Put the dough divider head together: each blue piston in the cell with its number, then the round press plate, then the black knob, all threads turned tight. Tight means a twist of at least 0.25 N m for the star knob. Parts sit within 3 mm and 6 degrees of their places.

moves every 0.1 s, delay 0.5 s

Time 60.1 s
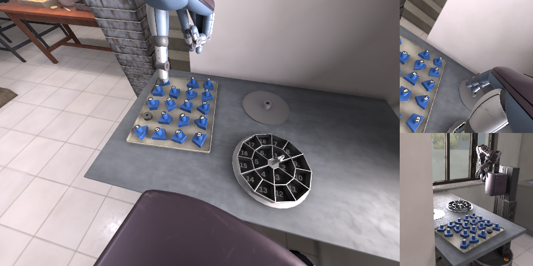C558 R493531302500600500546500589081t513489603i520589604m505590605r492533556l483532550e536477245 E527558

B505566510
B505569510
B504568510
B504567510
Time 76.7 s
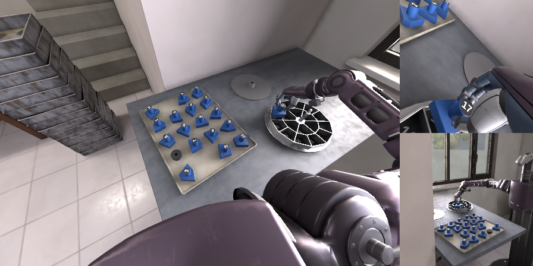C558 R589605346499600501447499585019t513523604i520554605m505555605r492535550l482534545e612562261 E480557

R499512499
R499508500
R499505500
hold
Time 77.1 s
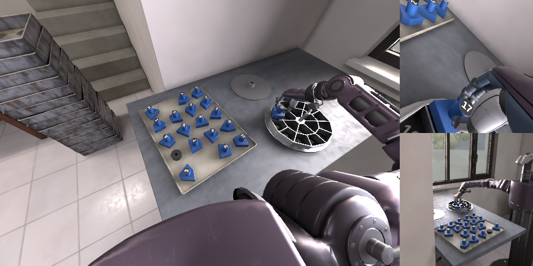C558 R589608346498600501448498585019t513523604i520554605m505555605r492535550l482534545e612562261 E480557

hold
hold
Rt501503499i500498499
Rt500499500i500499500m500499500
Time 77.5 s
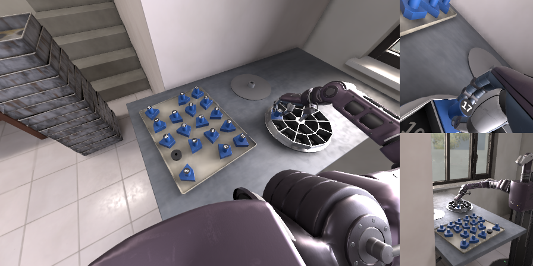C558 R589613346498600501448498585019t513523604i520554605m505555605r492535550l482534545e612562261 E480557

Rt500498500i500502500m500502500
Rt500496500i500504500m500505500
Rt500496500i500505500m500505500
Ri500505500m500504500r500500501l500500501
Rt500499500i500503500r500500502l500499502
Ri500501500r500500503l500499503
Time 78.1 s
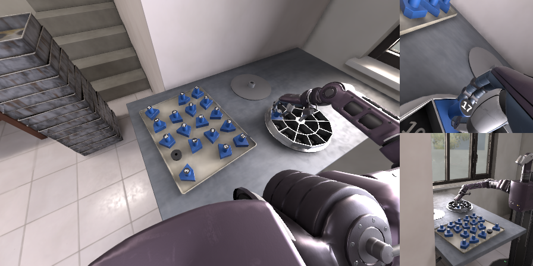C558 R589613346498600501448498585020t513522604i520555606m505555605r492535550l482534545e612562261 E480557

hold
Rr500500502l501499502
R498493500l500500501
R498482499r500500501l500500501
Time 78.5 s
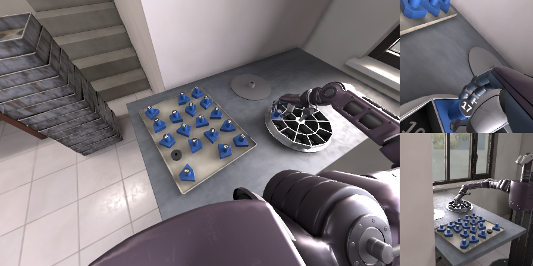C558 R589613346498600501448498585029t513518604i520560605m505560605r492535550l482534546e612562261 E480557

R487474499500496500500r500500501l500500501
R469472498500489500500e499498507
R452478497500480499500r500499501
R445488496500472499500
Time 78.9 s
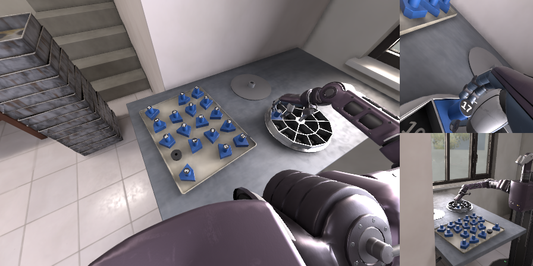C558 R589613346498600501448498585030t513518604i520561605m505561605r492535553l482533549e612562261 E480557

R444497496500466499500
R443500496500463500500
R443500496500463500500
R443500496500464500500
